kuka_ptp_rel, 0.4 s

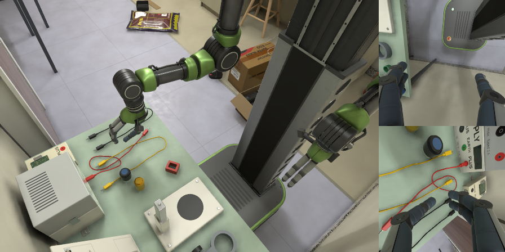R joints 6 -5 102 5 -102 3, 498 -250 99, 57 -2 -82, 81 -17 56, 24, tips 0 -20 145, 12 20 146, -12 21 147. L joints 1 -58 141 0 -111 -1, 93 220 152, 20 0 -98, -98 0 -20, 126, tips 0 75 145, 12 -74 147, -12 -74 147. Torso joints 714. Base. Camera 624 283 873, -38 -46 -81, -81 59 4

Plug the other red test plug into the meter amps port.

R: PTP_REL {A1 3.45, A2 3.07, A3 -3.72, A4 13.18, A5 -6.56, A6 30.67}
R: GRIP(23.8)
L: PTP_REL {A1 -0.05, A2 0.00, A3 0.00, A4 0.02, A5 -0.01, A6 0.05}
